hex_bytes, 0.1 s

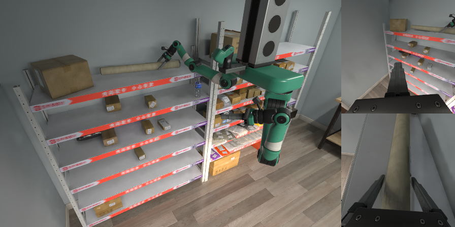R -127 512 1614, -70 71 -4, -31 -25 92, 74. L 245 503 775, -86 26 44, 43 -8 90, 0. Base. Camera 2165, -1 52 85, 100 3 0

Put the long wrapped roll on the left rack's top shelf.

7CA7F28118468047B4328800800800800800800FFF800800800
